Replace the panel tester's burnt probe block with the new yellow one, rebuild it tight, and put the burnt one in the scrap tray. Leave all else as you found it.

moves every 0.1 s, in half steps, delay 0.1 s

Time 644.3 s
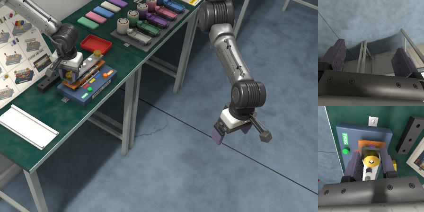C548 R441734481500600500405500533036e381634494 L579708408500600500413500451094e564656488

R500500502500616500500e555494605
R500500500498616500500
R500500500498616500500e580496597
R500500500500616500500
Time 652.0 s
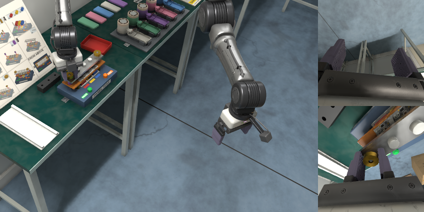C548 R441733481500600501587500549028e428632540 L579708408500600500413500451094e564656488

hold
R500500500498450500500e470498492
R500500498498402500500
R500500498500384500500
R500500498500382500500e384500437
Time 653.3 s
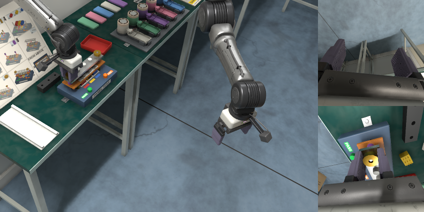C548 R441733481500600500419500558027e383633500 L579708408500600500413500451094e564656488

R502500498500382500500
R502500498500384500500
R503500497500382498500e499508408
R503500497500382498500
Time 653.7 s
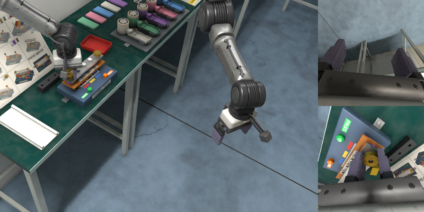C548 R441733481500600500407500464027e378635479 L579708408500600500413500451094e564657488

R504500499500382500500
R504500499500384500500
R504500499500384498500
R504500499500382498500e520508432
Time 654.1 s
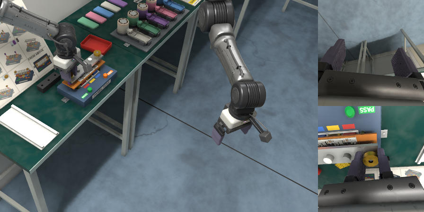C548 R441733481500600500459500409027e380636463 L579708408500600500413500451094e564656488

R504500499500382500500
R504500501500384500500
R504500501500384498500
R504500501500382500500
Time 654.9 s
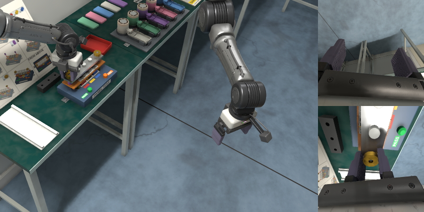C548 R441733481500600500597500476027e389639439 L579708408500600500413500451094e564656488

hold
R502500502500500500500
R500500500
R500500500500508500500
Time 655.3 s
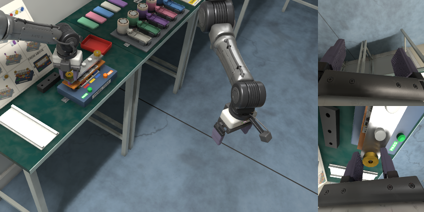C548 R441733481500600500600500496037e390640438 L579708408500600500413500451094e564656488

R500500500500548500500e490498512
R500500500500590500500
R500500500500608500500
R498500500500612500500
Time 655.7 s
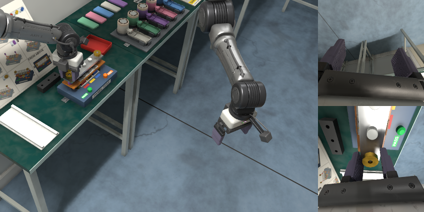C548 R441733481500600500596500472036e388639442 L579708408500600500413500451094e564656488

R500500500500612498500
R500500500500612498500
R500500500500614500500
R500500500500612500500e484496550
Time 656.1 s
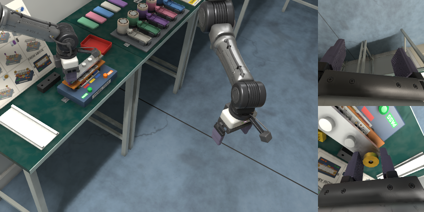C548 R441733481500600500543500410036e382638453 L579708408500600500413500451094e564656488

R500500500500612500500
R500500498500612500500
R500500500500612500500
R500500500500612500500
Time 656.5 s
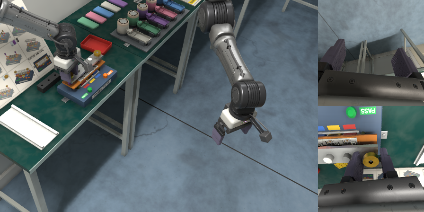C548 R441733481500600500452500412036e379636465 L579708408500600500413500451094e564656488

R500500502500612500500e498492574
R500500500500612500500
R502500500500612500500
R500500500500612500500
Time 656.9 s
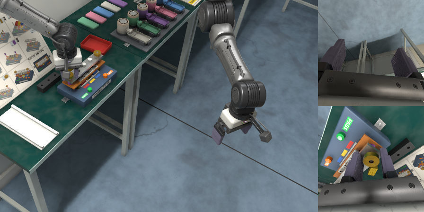C548 R441733481500600500402500478036e378635481 L579708408500600500413500451094e564656488

R500500500500612500500e524492595
R500500500498612500500
R500500500498612500500e546494601
R500500502500604500480
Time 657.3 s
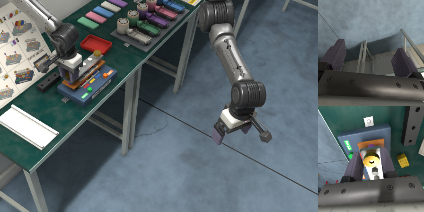C548 R441733481500600500419500559036e384633503 L579708408500600500413500451094e564656488

R500500500500564500500
R500500500500522500500
hold
hold
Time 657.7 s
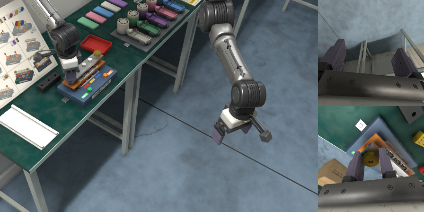C548 R441733481500600500458500591030e391632516 L579708408500600500413500451094e564657488

hold
hold
hold
R502500498498452500500
R502500500498406500500e449506413
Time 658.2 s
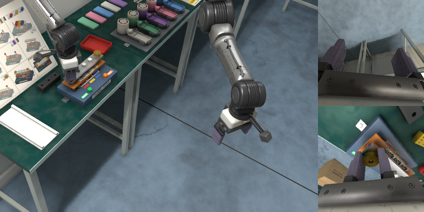C548 R441733481500600500457500591029e391632515 L579708408500600500413500451094e564657488

R502500500500388500500
R502500500500386500500
R502500500500388500500
R502500500500388500500e479508400
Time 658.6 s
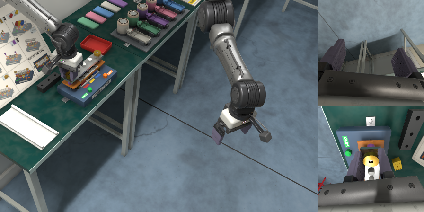C548 R441733481500600500403500526029e381633496 L579708408500600500413500451094e564656488

R502500500500386500500
R502500500500386500500
R502500500500386500500
R502500500500386500500
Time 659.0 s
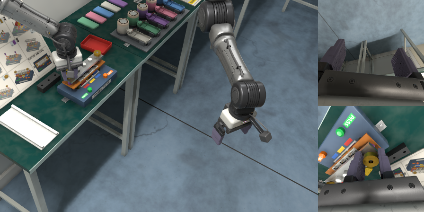C548 R441733481500600500416500445029e378635476 L579708408500600500413500451094e564656488

R502500500500386500500
R502500500500388500500e514508430
R502500500500386500500
R502500500500386500500
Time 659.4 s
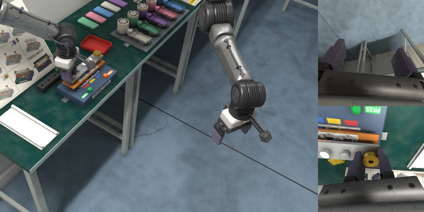C548 R441733481500600500486500401029e380637461 L579708408500600500413500451094e564656488

R502500500500386500500
R502500502500386500500
R502500502500388498500
R502500500500388500500
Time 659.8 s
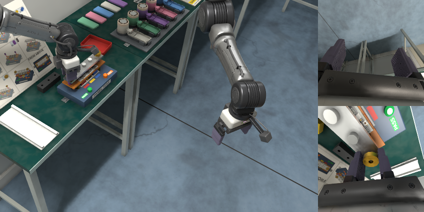C548 R441733481500600500557500418029e384638449 L579708408500600500413500451094e564656488

R502500500500388500500e532506448
R502498502500396500500
R502496500500434500500
R500494502
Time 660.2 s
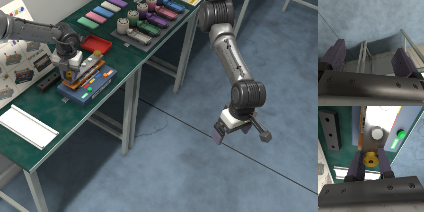C548 R441733481500600500600500492029e390639439 L579708408500600500413500451094e564656488

R500494502
hold
R500500500502500500500
hold
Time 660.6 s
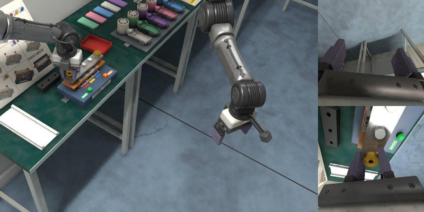C548 R441732481500600500600500496029e390639437 L579708408500600500413500451094e564656488

hold
R500480500
R501464496500504500500
R498472470500520500500
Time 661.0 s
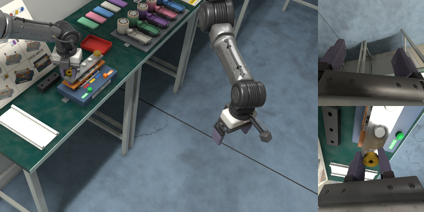C548 R441729481500600500600500496029e390638437 L579708408500600500413500451094e564656488

R496498442500538500500
R493536422500542500500
R493572418500538500500
R495592428500532500500
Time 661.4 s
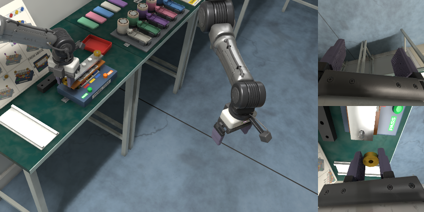C548 R440733468500600501596500470029e387634434 L579708408500600500413500451094e564656488

R496598444498528500500
R499586467498524500500
R499566486500516500500
R499544496500508500500
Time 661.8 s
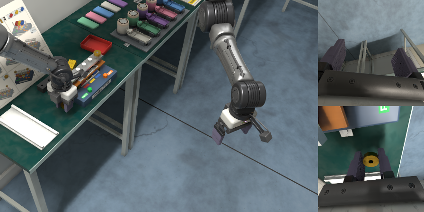C548 R439750458500600500588500453029e393640435 L579708408500600500413500451094e564656488

R500524498
R500512500
R500506500500500500511
hold
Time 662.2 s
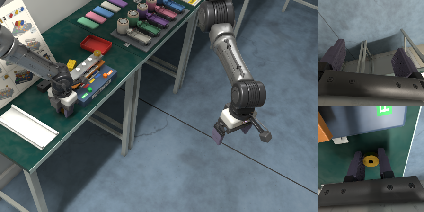C548 R439757457500600500587500450029e397644438 L579708408500600500413500451094e564656488

hold
hold
hold
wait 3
R500466500
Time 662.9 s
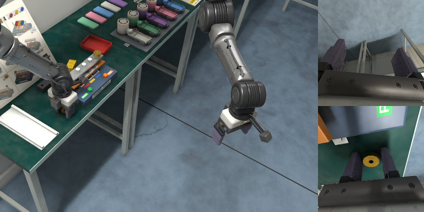C548 R439758457500600500587500450040e397644438 L579708408500600500413500451094e564656488

R500432502500508500500
R502406510500542500500e447454491
R509394525500578500500
R519398549500598500500
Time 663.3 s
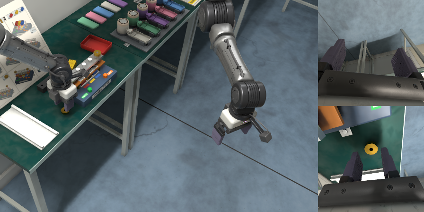C548 R440745458500600500579500439040e390638436 L579708408500600500413500451094e564656488

R526412572500606500500
R534434591500606500500
R541450606500608500500
R545468613500606500500e503530620
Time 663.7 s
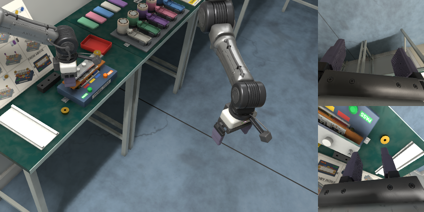C548 R444727469500600500526500403040e381635448 L579708408500600500413500451094e564656488

R544482617500606500500e512526634
R545496613500606500500e521518647
R542506610500606500500e528508651
R537516598500604500500e535498644
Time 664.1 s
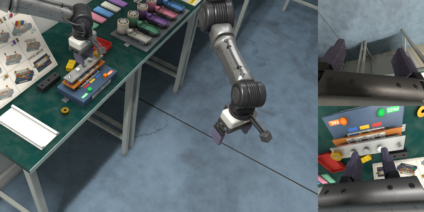C548 R453721494500600500449500414040e383640477 L579708408500600500413500451094e564656488

R530522584500604500500e539488635
R523528560500606500500e539480616
R515534540500600500500e539480596
R508542519500564498500e534496552
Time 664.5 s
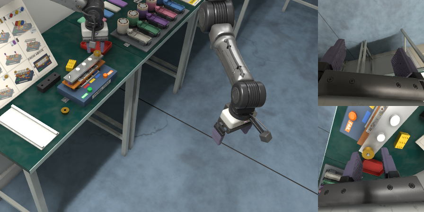C548 R461726515500600500401500486040e392638506 L579708408500600500413500451094e564656488

R501544506500524500476
R499528496
R500510498
hold
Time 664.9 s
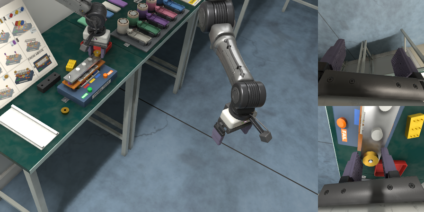C548 R462734517500600500401500515040e397639513 L579708408500600500413500451094e564656488

R500500500
hold
hold
hold
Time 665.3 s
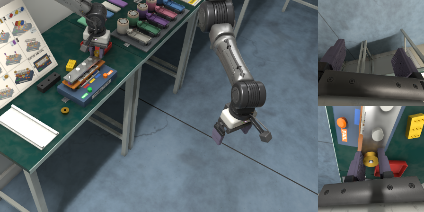C548 R462734517500600500401500515027e397639513 L579708408500600500413500451094e564656488

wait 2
R500500500500454500500
R500500500500406500500
R500500500500388498500e491534418
R500500500500388498500
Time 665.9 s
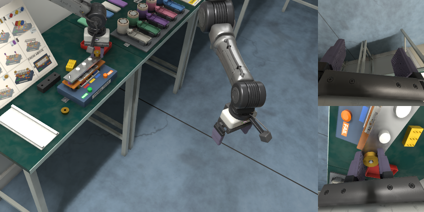C548 R462734517500600500402500481027e396642506 L579708408500600500413500451094e564656488

R500500500500388498500
R500500502500388500500e508530425
R500500502500388500500
R500500502500388500500
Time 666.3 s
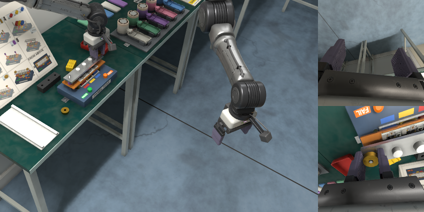C548 R462734517500600500448500414027e396648490 L579708408500600500413500451094e564656488

R500500502500390500500
R500500502500388500500e528524433
R500500502500390500500
R500500502500390500500
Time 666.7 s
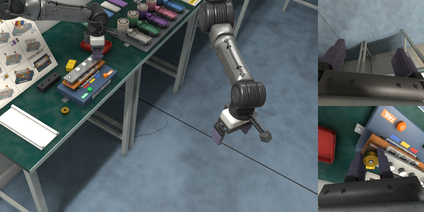C548 R462734517500600500529500404027e401654475 L579708408500600500413500451094e564656488

R500500502500388500500
R500500502500388500500e545518443
R500500502500390500500
R500500502500390500500
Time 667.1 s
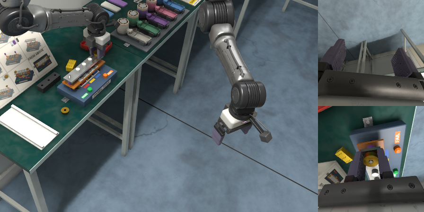C548 R462734517500600500590500457027e409658463 L579708408500600500413500451094e564656488

R500500502500388500500
R500500502500388500500e567512449
R500500502500390500500
R500500502500388500500e551506469
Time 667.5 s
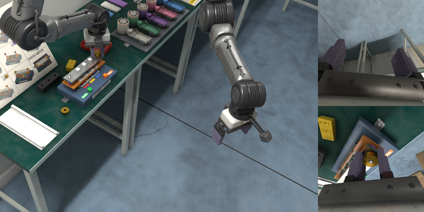C548 R462734517500600500592500539027e422660452 L579708408500600500413500451094e564656488

R498500502500388500500e526502486
R498500502500396500510e507500496
R498500502500436500509
R498500502500478500500e496500501
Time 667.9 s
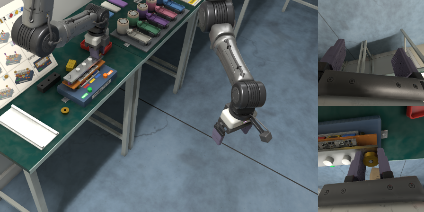C548 R462734517500600500535500594027e429661448 L579708408500600500413500451094e564656488

hold
R502500500500508500500
R502500500500550500500
R500500500500594500500
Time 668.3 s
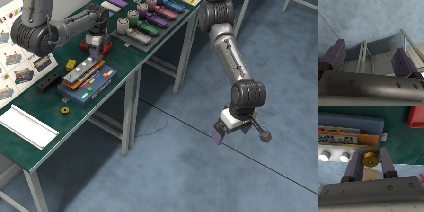C548 R462734517500600500527500596036e428661448 L579708408500600500413500451094e564656488

R498500500500614500500
R500500500500618500500
R502500500500618498500
R500500500500618498500
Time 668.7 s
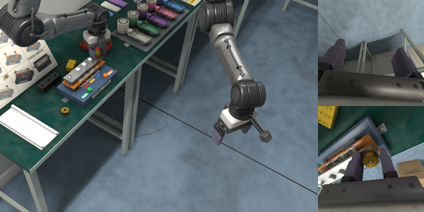C548 R462734517499600500587500549036e415659458 L579708408500600500413500451094e564656488

R500500500500618500500
R500500498500618500500e461482555
R500500500500616500500
R500498500500616500500
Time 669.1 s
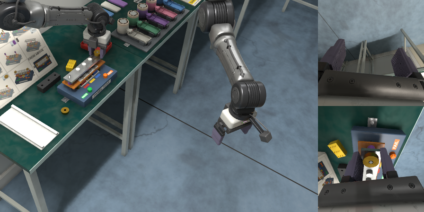C548 R462734517500600501593500464036e404655470 L579708408500600500413500451094e564656488

R500498502500618500500
R500500500498618500500
R500500500498616500500e482476567
R500500500500616500500
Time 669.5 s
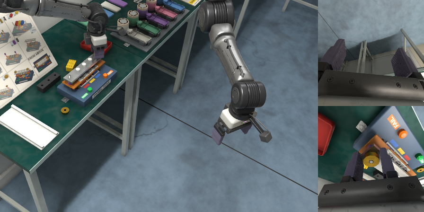C548 R462734517500600501541500409036e398650485 L579708408500600500413500451094e564656488

R502500500500616500500
R500500500500618500500
R500500502500618500500e503468579
R500500500500618500500
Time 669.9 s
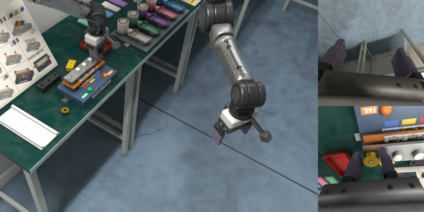C548 R462734517500600500447500416036e396644501 L579708408500600500413500451094e564656488

R502500500498616500500
R500498500498616500500e526460584
R500498500500618500500
R500500498500618500500
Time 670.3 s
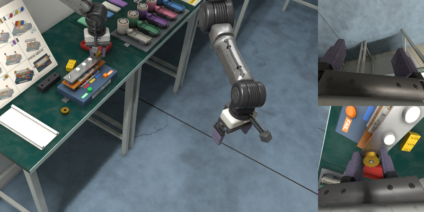C548 R463734517500600500403500477036e399636519 L579708408500600500413500451094e564656488

R500500502498616500500e554460582
R500500502498616500500
R500500500500616500500
R500500500500608500480e577464561
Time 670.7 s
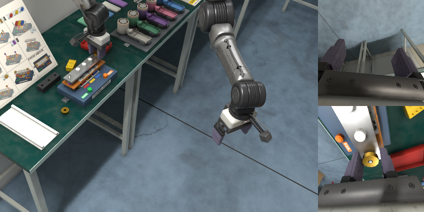C548 R462734517500600500428500569036e411627537 L579708408500600500413500451094e564656488

R500500500498568500500
R500498500498524500500
hold
hold
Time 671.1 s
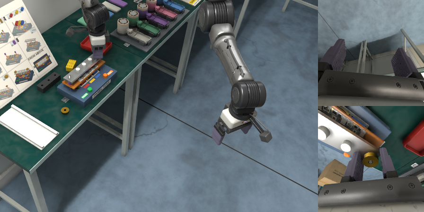C548 R462734518500600500472500596036e422622545 L579708408500600500413500451094e564656488

hold
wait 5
R502502502
hold
hold
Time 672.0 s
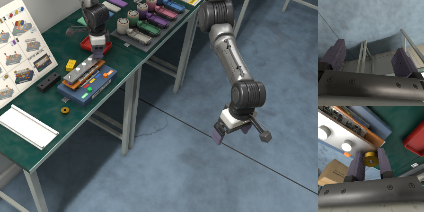C548 R462734517500600500472500596028e422622545 L579708408500600500413500451094e564656488

R502502502500454500500
R502500502500406500500e427532446
R500500502500388500500
R500500500500388500500
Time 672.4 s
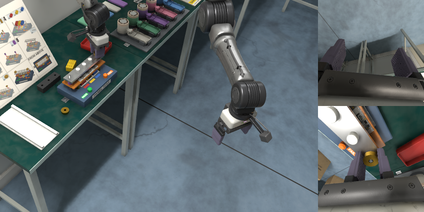C548 R463734517500600500433500575027e415625540 L579708408500600500413500451094e564656488

R500500500500388500500e438542419
R500500500500388500500
R502500500500386500500
R502500500500388500500
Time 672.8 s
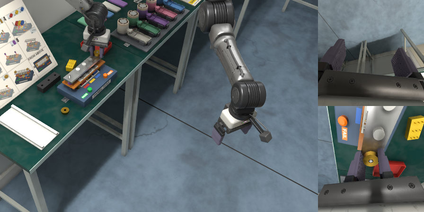C548 R462734517500600500401500511027e401634524 L579708408500600500413500451094e564656488

R502500502500388500500e476540415
R502500502500388500500
R502500502500388500500
R502500502500388500500
